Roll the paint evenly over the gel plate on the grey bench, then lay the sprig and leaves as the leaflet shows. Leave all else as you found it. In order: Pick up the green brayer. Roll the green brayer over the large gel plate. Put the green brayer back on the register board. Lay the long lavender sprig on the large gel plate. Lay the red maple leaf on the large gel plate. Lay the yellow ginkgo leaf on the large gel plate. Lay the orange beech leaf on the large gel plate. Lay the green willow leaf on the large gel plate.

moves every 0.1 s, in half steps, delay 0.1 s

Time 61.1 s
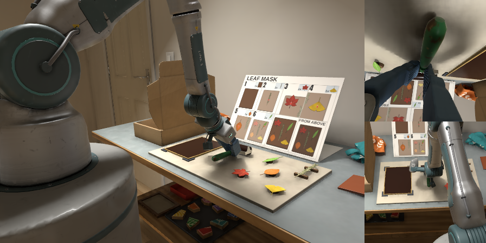C514 R539585474545574550441483579014e494445423

hold
hold
hold
hold
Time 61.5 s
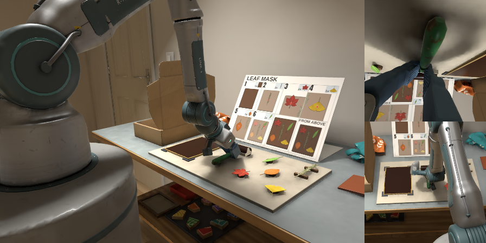C514 R539586474546572552440481578014e495446424

R498498500500502498514
hold
R498498500500500500500
hold
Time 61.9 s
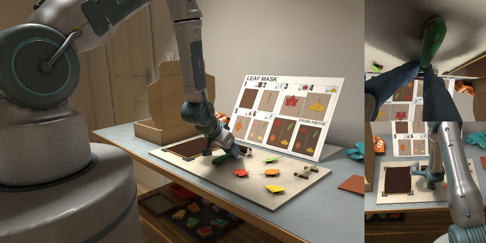C514 R539586474547572552441482578027e495447424

hold
R498498498
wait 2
R498478498
R503456495
R520448484492500500500
